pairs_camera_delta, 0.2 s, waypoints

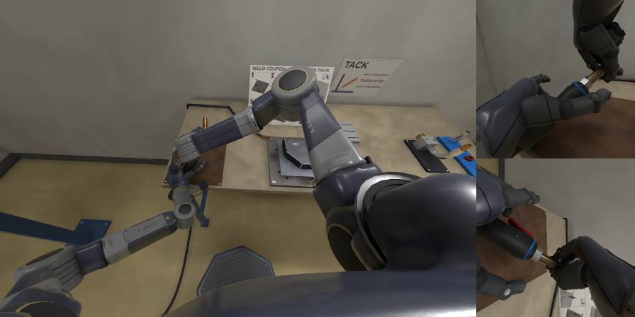R -134 -53 684, 42 18 89, -66 -62 43, 0, tips 17 49 120, 26 53 125, 6 45 121, -10 43 56, -22 42 51. L -220 41 701, 8 -24 97, 67 73 12, 71, tips 102 -18 85, 24 -130 110, 4 -78 125, -12 -78 122, -27 -80 109. Base. Camera 649, 0 -58 -81

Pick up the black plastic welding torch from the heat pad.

R: position x=+0 y=-1 z=-2 rotation rx=-0.2 ry=-0.3 rz=+0.2 thumb thumb_x=+4 thumb_y=+22 thumb_z=-13 index index_x=-6 index_y=-16 index_z=-8 middle middle_x=-1 middle_y=-8 middle_z=-5 ring ring_x=+1 ring_y=-1 ring_z=+0 little little_x=+0 little_y=+0 little_z=+0 | L: position x=+0 y=-1 z=+40 rotation rx=-1.0 ry=+1.8 rz=-0.8 grip=+1 thumb thumb_x=+0 thumb_y=+0 thumb_z=+0 index index_x=+0 index_y=-1 index_z=+1 middle middle_x=+0 middle_y=+1 middle_z=+0 ring ring_x=+0 ring_y=+0 ring_z=+0 little little_x=+0 little_y=+0 little_z=+0 | base forward=+0 left=+0 turn_left=+0.0
